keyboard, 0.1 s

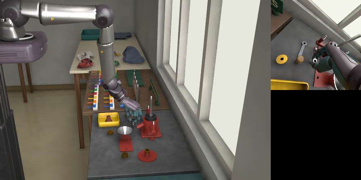R -12 710 1318, 0 100 0, 99 0 -10, 11, tips 15 33 124, 24 59 126, 6 60 126, -10 40 63, -21 39 57. Base. Camera 751, 0 38 92, 100 0 0

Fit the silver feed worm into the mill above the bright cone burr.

> d1 r18 s1 x11
